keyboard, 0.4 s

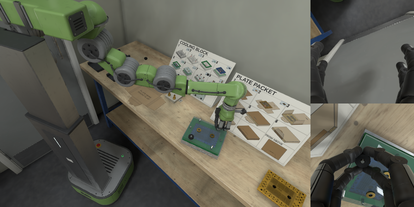R 345 759 581, 0 100 0, -5 0 -100, 0, tips 19 -7 147, 18 10 146, -18 6 146, -18 -6 146. L -847 840 1011, 0 100 0, -93 0 -36, 126, tips 18 74 147, 18 -74 147, -18 -74 147, -18 74 147. Base. Camera 832, 0 71 70, 100 0 0

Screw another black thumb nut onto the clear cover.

R> d1 e47 x1 thumb 0 7 -5 index 0 -9 -6 middle 0 -9 -6 ring 0 10 -6
